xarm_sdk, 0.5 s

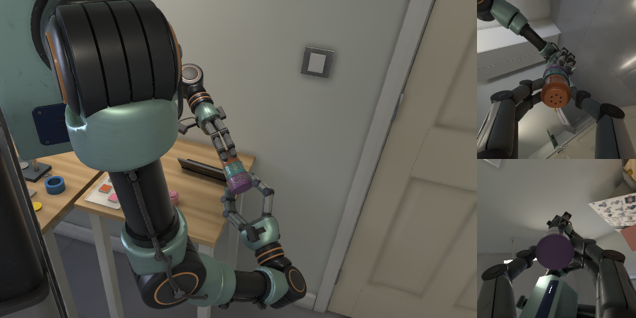R 360 -11 237, 2 91 42, -62 34 -70, 47, tips 0 -36 145, 12 28 146, -12 28 146. L 360 60 272, 5 -90 -44, 30 43 -85, 34, tips 0 26 145, 12 -25 146, -12 -25 146. Base. Camera 4 -591 804, 41 70 -58, 88 -46 7
right.set_servo_cartesian([359.8, -10.7, 236.5, -59.0, 35.0, 17.6])
right.set_gripper_position(314)
right.move_thumb(0.0, -35.5, 145.0)
right.move_index(11.5, 28.2, 146.3)
right.move_middle(-11.5, 28.2, 146.2)
left.set_servo_cartesian([359.8, 60.0, 271.7, -117.2, 16.6, 174.7])
left.set_gripper_position(232)
left.move_thumb(0.0, 26.5, 144.8)
left.move_index(11.5, -24.8, 146.2)
left.move_middle(-11.5, -25.3, 146.2)
base.move(0.0, 0.0, 0.0)

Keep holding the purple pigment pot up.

right.set_servo_cartesian([358.8, -9.0, 238.0, -29.5, 61.0, 56.0])
right.set_gripper_position(214)
right.move_thumb(0.0, -3.1, 134.2)
right.move_index(11.5, 2.2, 138.0)
right.move_middle(-11.5, 1.3, 137.2)
left.set_servo_cartesian([359.9, 58.4, 270.4, -125.9, 47.7, 154.5])
left.set_gripper_position(132)
left.move_thumb(0.0, -4.4, 131.9)
left.move_index(11.5, -0.3, 137.4)
left.move_middle(-11.5, 0.3, 136.4)
